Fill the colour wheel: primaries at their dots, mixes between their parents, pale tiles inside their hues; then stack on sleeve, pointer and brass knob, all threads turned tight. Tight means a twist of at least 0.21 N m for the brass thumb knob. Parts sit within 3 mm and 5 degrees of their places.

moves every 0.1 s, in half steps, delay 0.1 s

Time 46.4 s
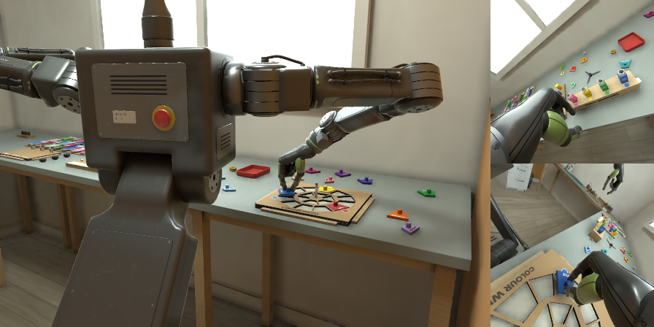C514 R532583510491600501405492530000t515536625i516557626m507545563r490542556l478541551e589509443 L396540549500600500473500404013t515473624i515434626m506457574r490460566l479461559e327494480

hold
hold
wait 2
R499504503499500503500
R499508505500502504500
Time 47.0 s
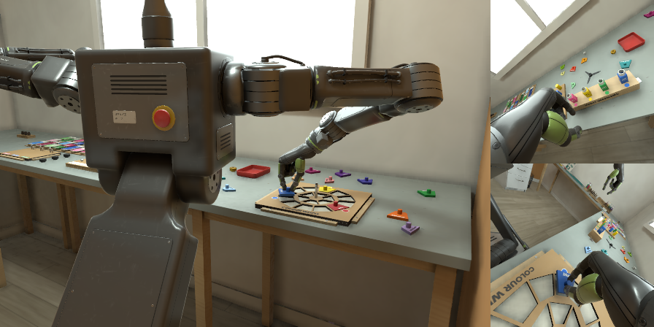C514 R532583510491600501405491530000t515536625i516558626m507545562r490543556l478541551e589509443 L396540549500600500473500404013t515473624i515434626m506457574r490460566l479461559e327494480

R498510504
R499510503
R500510500
R502508499
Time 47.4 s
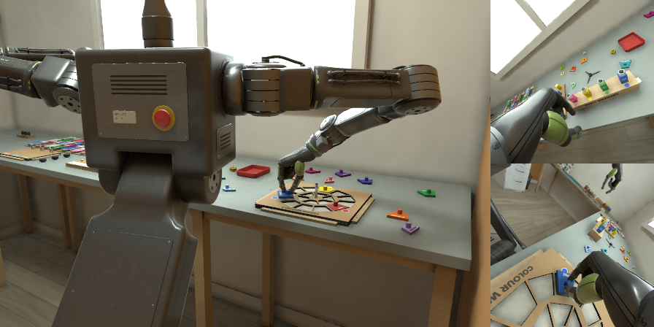C514 R531585511490599501405490530000t515536625i516558626m507545562r490543556l478541551e589510444 L396540549500600500473500404013t515473624i515434626m506457574r490460566l479461559e327494480

R504504500
R506502499
R502502499499500494500
R497502499499500487500
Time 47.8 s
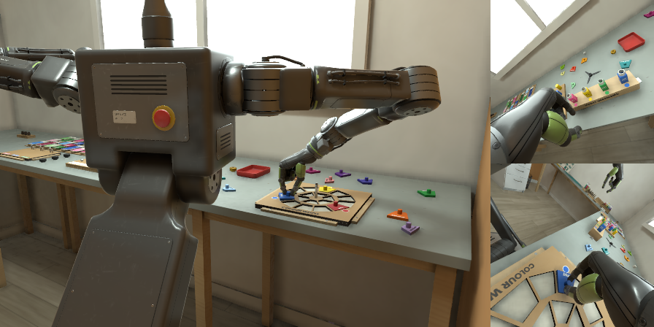C514 R532587511490599501405490530000t515536625i516558626m507545562r490543556l478541551e588510445 L396540549500600500473500404013t515473624i515434626m506457574r490460566l479461559e327494480

R496504500501500486500
R496504500
R497502499501500497500
hold
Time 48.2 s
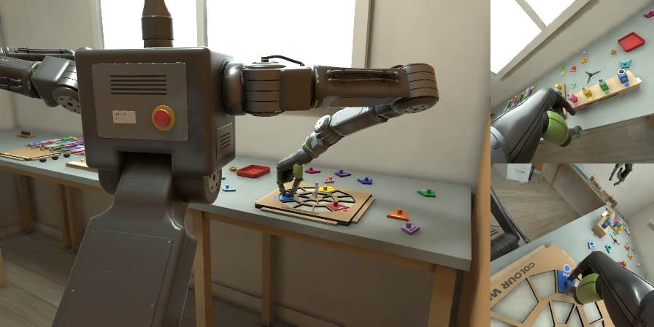C514 R531588512498600501405498530000t515536625i516558626m507545562r490543556l478541551e588509447 L396540549500600500473500404013t515473624i515434626m506457574r490460566l479461559e327494480

hold
R499500498500498500500t501507498i501492498
Rt500502499i500497499
Rt500499500i500501500
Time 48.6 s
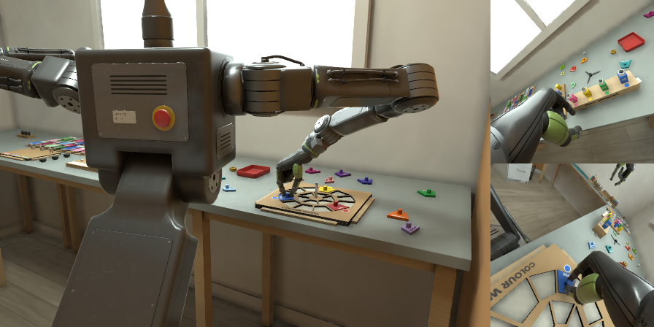C514 R531588511498600501405498530000t515536625i516558626m507545562r490543556l478541551e588509447 L396540549500600500473500404013t515473624i515434626m506457574r490460566l479461559e327494480

R502494499t500497500i500503500
R509470499500506500500t501495500i500505500e502486487 Le499500498
R521440504500514500500t500494500i499506500m500499505r500499502l500499501
R550412510500532500500t500496500i499503500m500499504r500498506l500498505
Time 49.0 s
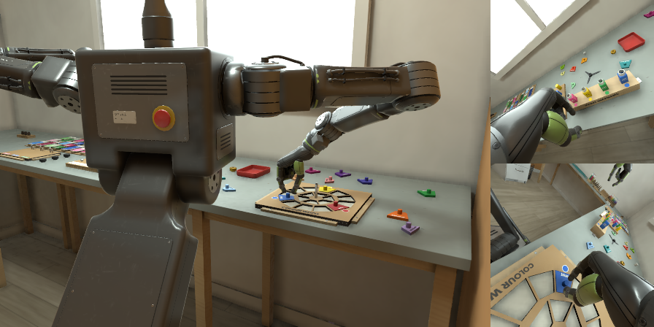C514 R533584512498600501405498533006t516532625i516562626m507545563r490543556l478541551e588508446 L396540549500600500472500404013t515473624i515434626m506457574r490460566l479461559e327494479

R582400516500550500500t499496500i499503500m500499507r500499504l500499504
R612414519498566501500i500502499m500500504
R627440522498574501500r500500502l501500502
R637468523500578500500m499500502
